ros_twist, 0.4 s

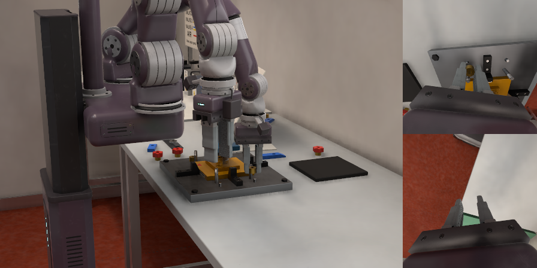R 108 -475 231, 0 -1 -100, 87 49 0, 34. L 339 -106 62, 0 0 -100, -96 27 0, 21. Base. Camera -306 -1620 592, 30 92 -26, 95 -32 -1

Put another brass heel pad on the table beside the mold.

right_twist: {linear: {x: 0.001, y: 0.001, z: 0.000}, angular: {x: 0.00, y: 0.00, z: 0.00}}
right_gripper: {position: 0.034}
left_twist: {linear: {x: 0.000, y: 0.001, z: -0.005}, angular: {x: 0.00, y: 0.00, z: 0.00}}
left_gripper: {position: 0.000}
cmd_vel: {linear: {x: 0.000, y: 0.000}, angular: {z: 0.000}}
